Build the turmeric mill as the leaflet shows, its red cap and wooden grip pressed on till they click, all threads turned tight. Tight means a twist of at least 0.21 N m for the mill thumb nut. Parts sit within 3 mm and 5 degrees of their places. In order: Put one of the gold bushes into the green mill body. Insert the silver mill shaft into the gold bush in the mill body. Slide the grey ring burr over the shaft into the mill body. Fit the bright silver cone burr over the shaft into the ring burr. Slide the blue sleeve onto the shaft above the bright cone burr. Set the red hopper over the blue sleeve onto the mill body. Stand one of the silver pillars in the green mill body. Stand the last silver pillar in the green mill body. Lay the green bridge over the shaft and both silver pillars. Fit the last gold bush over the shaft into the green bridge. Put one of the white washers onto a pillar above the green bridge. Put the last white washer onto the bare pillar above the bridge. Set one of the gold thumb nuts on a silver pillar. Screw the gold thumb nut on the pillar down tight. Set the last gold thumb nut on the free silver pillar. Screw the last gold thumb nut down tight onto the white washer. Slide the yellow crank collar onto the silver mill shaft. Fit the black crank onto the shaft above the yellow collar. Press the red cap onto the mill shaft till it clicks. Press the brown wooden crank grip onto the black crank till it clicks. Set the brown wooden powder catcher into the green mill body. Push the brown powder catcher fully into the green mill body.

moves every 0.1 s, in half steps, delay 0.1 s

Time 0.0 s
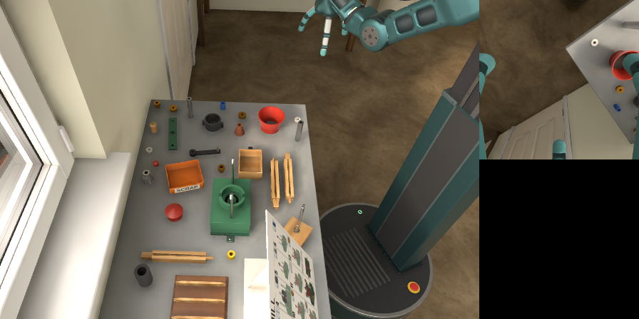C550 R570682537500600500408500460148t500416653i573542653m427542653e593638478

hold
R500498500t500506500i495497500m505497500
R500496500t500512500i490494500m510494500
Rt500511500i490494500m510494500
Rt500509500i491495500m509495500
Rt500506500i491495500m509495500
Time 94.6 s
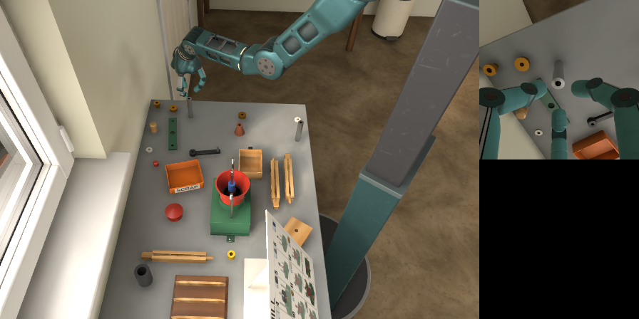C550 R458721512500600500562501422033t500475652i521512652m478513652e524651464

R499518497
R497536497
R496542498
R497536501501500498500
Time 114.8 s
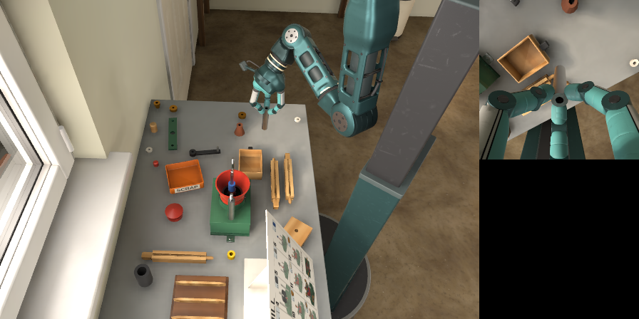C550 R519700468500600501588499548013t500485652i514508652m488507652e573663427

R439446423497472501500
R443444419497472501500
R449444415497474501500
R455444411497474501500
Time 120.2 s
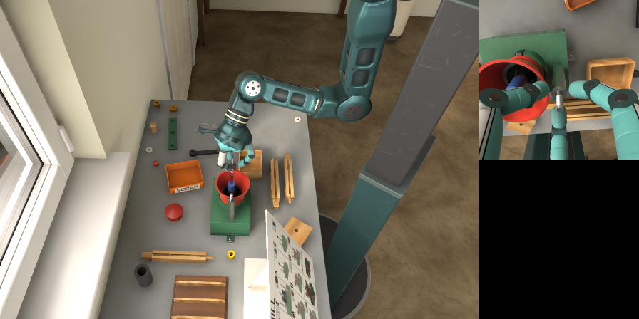C550 R498709424502600501558498581028t500477652i520511652m481511652e572664439

R500458500
R500472500
hold
hold
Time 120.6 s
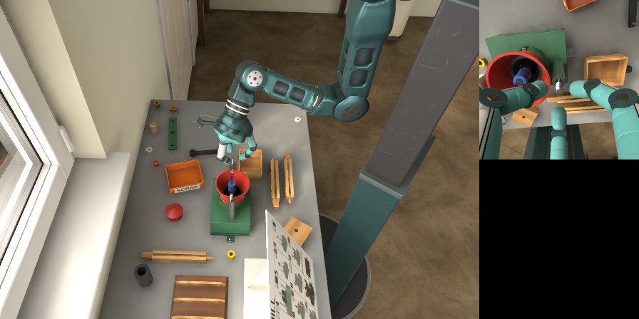C550 R498703424502600501558498581029t500477652i520511652m480512653e571664439

hold
Rt500497501i503502501m497502501
Rt500482505i516509505m485509504
Rt500461505i534520505m466520504
Rt500451500i545526500m455526500
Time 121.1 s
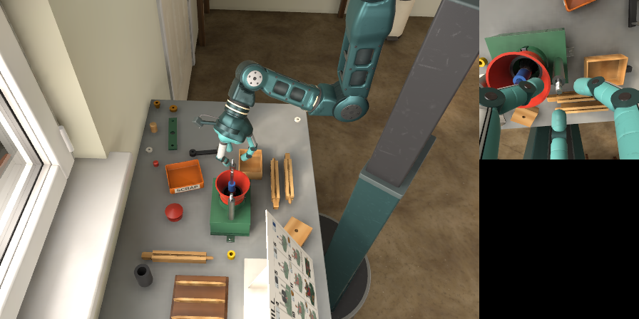C550 R498703424502600501558498581066t500458658i535520657m465520657e571664439

Rt500459495i538522495m462522495
Rt500476495
Rt500489497m491505497
Rm497502499
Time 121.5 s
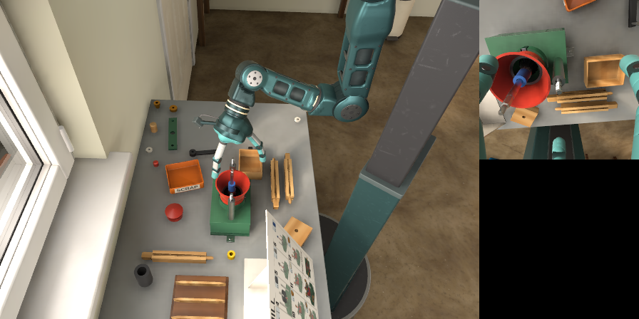C550 R498703424502600501558498581148t500416653i572542653m428542653e571664439

hold
hold
R485498517499498502500t500511500i495497500m505497500
R467498538499496502500t500513500i490494500m510494500
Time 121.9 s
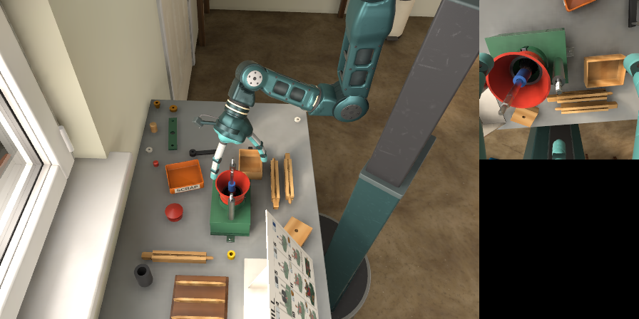C550 R498703425501600501558499581148t500418653i572541653m429541653e570664439

R449498558499496502500t500511500i490494500m510494500
R437498570501494503500t500507500i491495500m509495500
R430496580501494503500t500505500i490494500m509495500
R428496584501492503500t500504500i490494500m509495500
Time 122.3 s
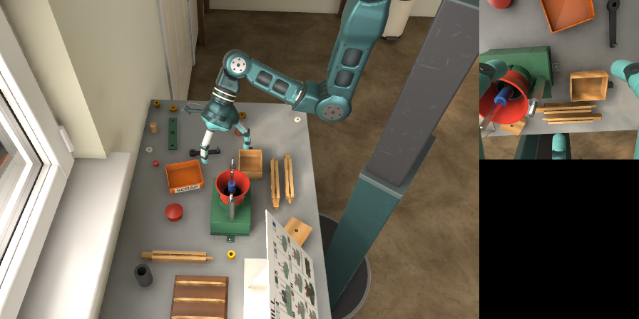C550 R486702438500600501555500584120t500431653i559534653m441534653e557664440

R428496584500492504500t500505500i490495500m509495500
R428496584500492504500t500507500i490494500m509495500
R428496584500494504500t500508500i490494500m510494500
R426496583501494503500t500508500i490494500m510494500
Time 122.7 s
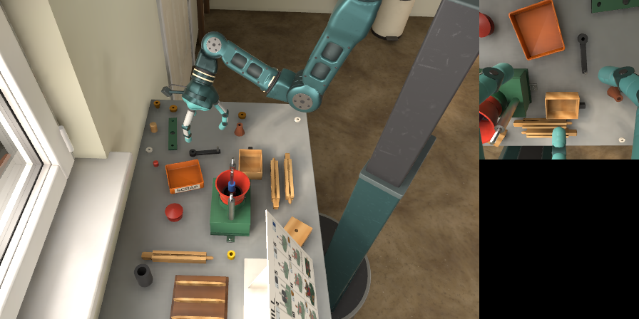C550 R471702456497600500550502587096t500439653i546527653m453527653e541661448

R428496584501492503500t500508499i490494496m510494498
R427494583502492505500t500508500i490494491m510494493
R427496583502494505500t500508500i490494487m510494489
R429496582502494505500t500510498i496498493m509495486
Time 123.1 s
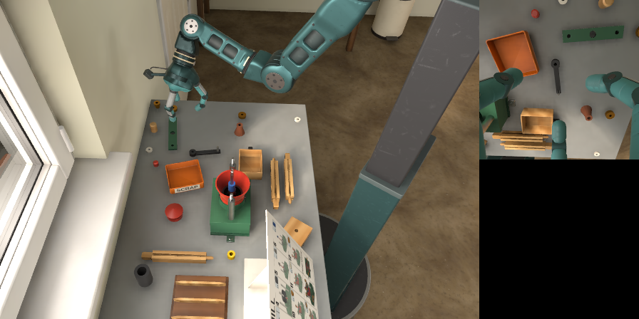C550 R455701473495600500546502589068t500449653i532519644m466519646e525653459

R436496576501494503500t500512493i496498493m504498493
R443496566501494503500t500512489m503499495
R458498549501496503500t500511487i498499496
R474500532501496503500t500506497i497498498m504498497
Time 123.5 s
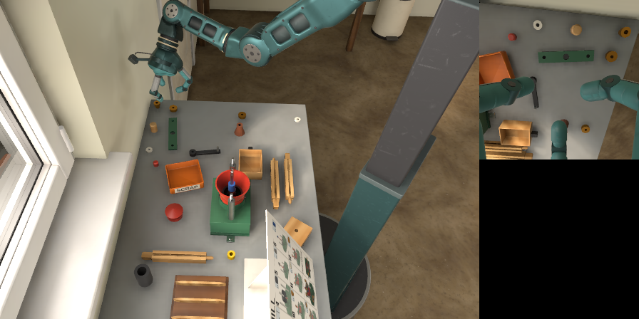C550 R443700487493600500542503591050t500465642i528516637m472516637e512641469

R486500516t500498501i500500499m500500499
R492498507t500500498
Rt500502497i499499499m501500500
Rt500504499i495497498m505497498
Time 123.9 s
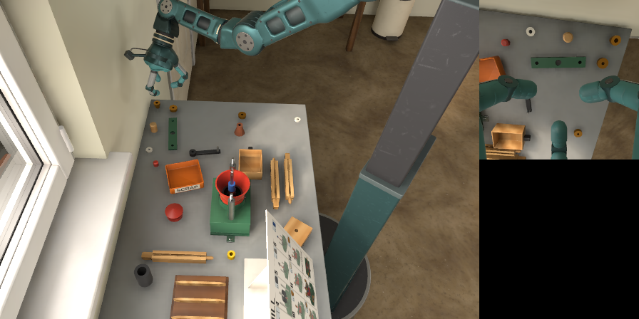C550 R441700489492600500541503591048t500466639i528516636m473516636e509637471

Rt500501498i500500501m499500500
Ri502501501m498501501
hold
R500506500t500500499
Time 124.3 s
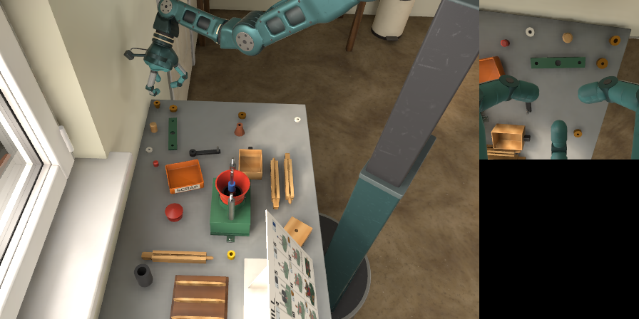C550 R441700489492600500541503591047t500468637i527516636m473516636e510638471

R500518500e500516500
R500530500e500534500
R500542500e500546500
R500550500e500546500
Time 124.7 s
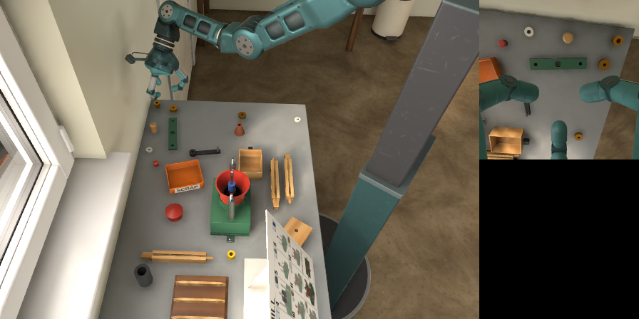C550 R441706489492600500541503591048t500468637i528516636m472516637e510643471

R500556500e500544500
R500552500e500544500
R500548500e500544500
R500542500e500544500
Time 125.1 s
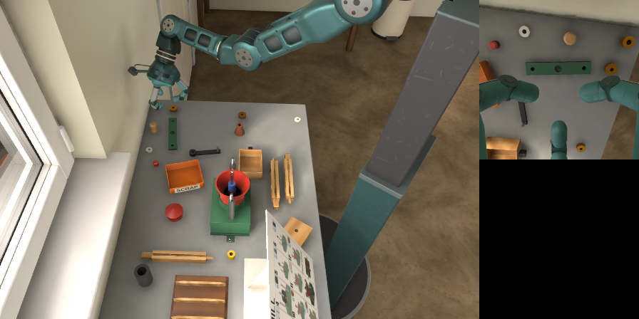C550 R441717489492600500541503591048t500468637i528516636m472516637e509652471

R500542500e500544500
R500542500e500544500
R500544500e500544500
R500544500e500544500
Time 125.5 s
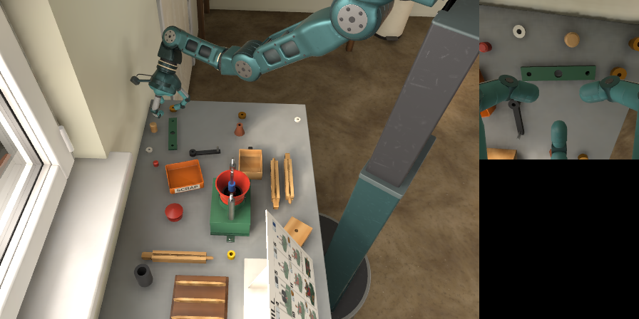C550 R441726489492600500541503591048t500468637i528516636m472516637e509661471

R500542500e500544500
R500540500e500544500
R500540500e500544500
R500544500e500544500
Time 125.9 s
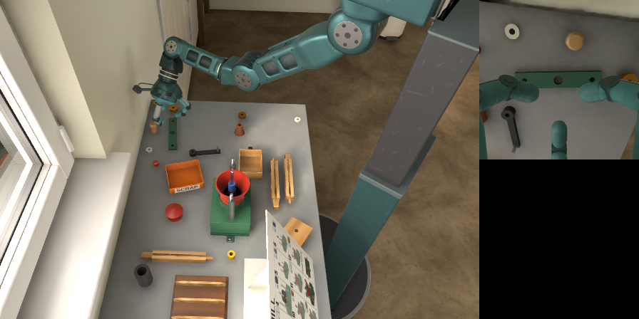C550 R441734489492600500541503591048t500468637i528516636m472516637e509670471

R500544500e500544500
R500540500e500544500
R500532500e500544500
R500522500e500534500
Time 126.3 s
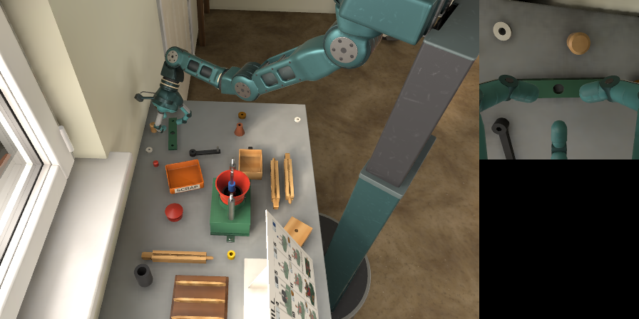C550 R441743489492600500541503591048t500468637i528516636m472516637e510679471

hold
hold
hold
hold
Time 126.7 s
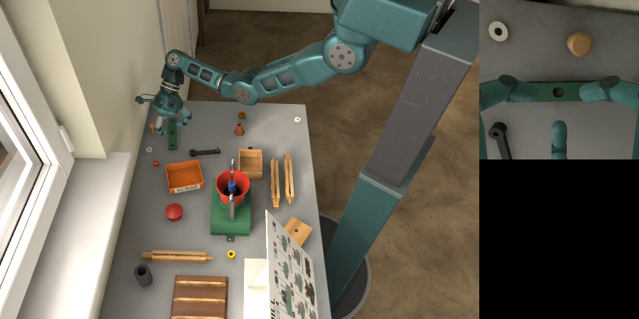C550 R441744489492600500541503591048t500468637i528516636m472516637e510681471

R500504500
R502518501500498500500
R503532499
R503538499500498500500
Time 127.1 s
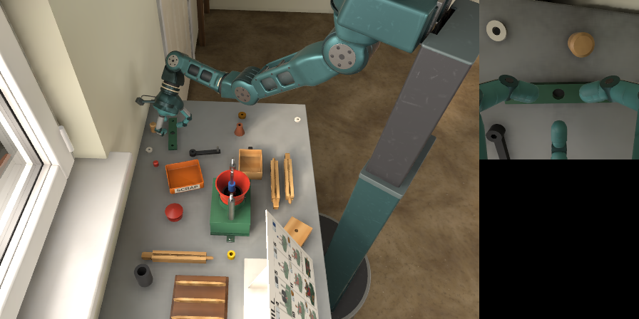C550 R442747489492600500540503592048t500468637i528516636m472516637e509681471

R500534500
R500526500
R500520500
R498516499
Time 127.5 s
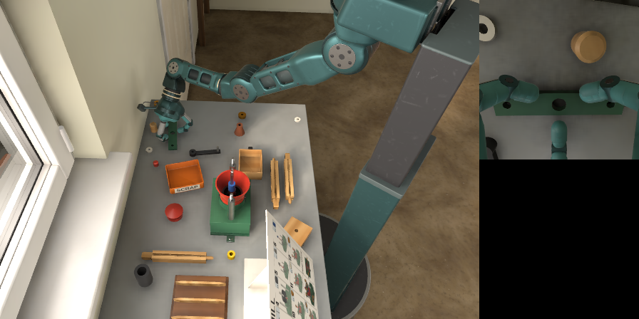C550 R442753489492600500540503592048t500468637i528516636m472516637e508679472

R497512501
hold
R500504500
hold
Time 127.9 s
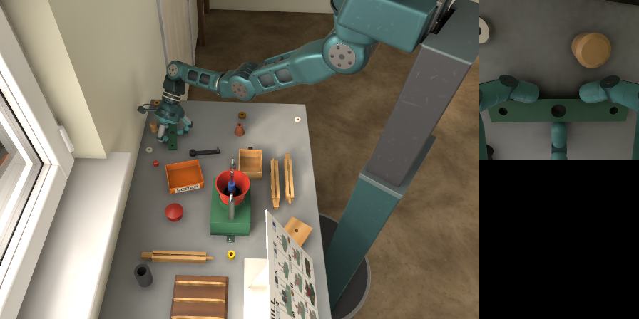C550 R441754489492600500540503592048t500468637i528516636m472516637e507678473

hold
Rt500502500i498499500m502499500
R500500500t500504500i496498500m504498500
Ri496497500m504498500
Rt500505500i496497500m502499500
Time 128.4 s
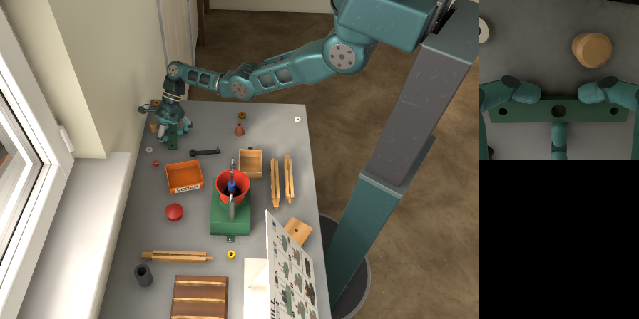C550 R441755489492600500540503592042t500471637i525515637m475515637e507678473

Rt500505500i496497500m499500500
Rt500505500i495497500
Ri495497500
Rt500503500i495497500
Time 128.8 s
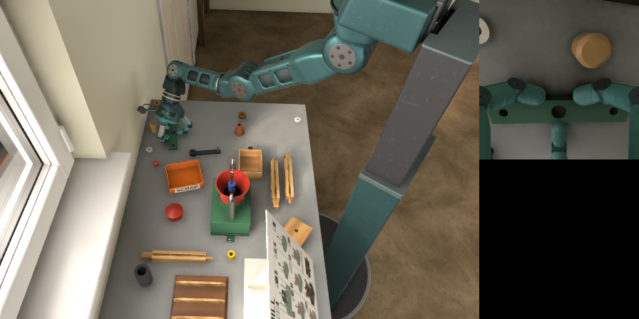C550 R441754489492600500540503592037t500476637i521512637m473516637e507678473

Rt500503499i495497499
Rt500503499i495497499m499500499
Rt500503500i499500500
Rt500503500
Rt500503500i501500500m501500500
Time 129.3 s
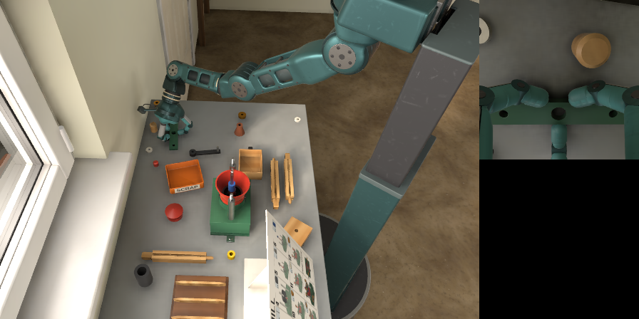C550 R441754489492600500540503592033t500480637i518510637m471517637e507678473

Rt500503500
hold
Rt500503499
Rt500499499i499499499m502499499
Rt500501498i496497497m506497498
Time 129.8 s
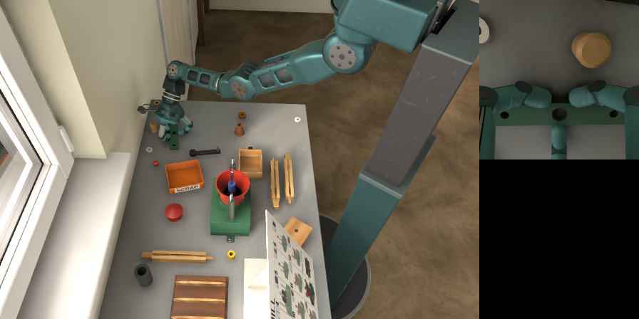C550 R441754489492600500540503592032t500481637i518510637m471517637e507678473

Rt500503497i493496496m509495497
Rt500505497i492495495m510494496
R500498500i493496496
R500488500
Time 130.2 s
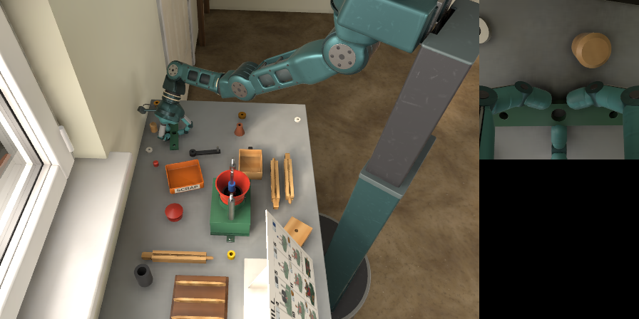C550 R441754489492600500540503592029t500482635i515509635m471517636e507678473

R503476499
R503468499
R500464500
R497464501
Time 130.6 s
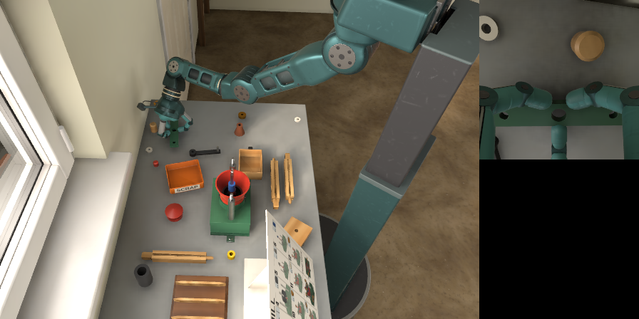C550 R442749489492600500540503592029t500482636i515509636m471517636e509681471

R497466501
R498478499
hold
hold
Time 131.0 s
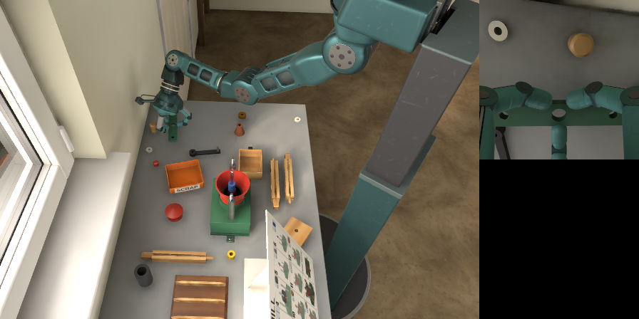C550 R441744489492600500540503592029t500483636i515509636m471517636e509681471

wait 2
R500492500e500494500
R500480500e500480500
R500466500e500466500
R500454500e500458500
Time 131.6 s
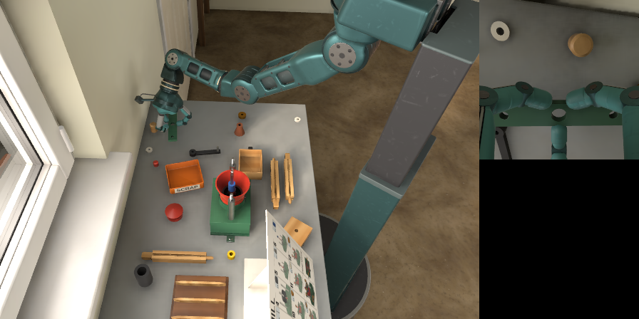C550 R441742489492600500540503592029t500483636i515509636m471517636e509677471

R500442500e502458501
R500446500e502458501
R502454501e500458500
R503460499e500458500
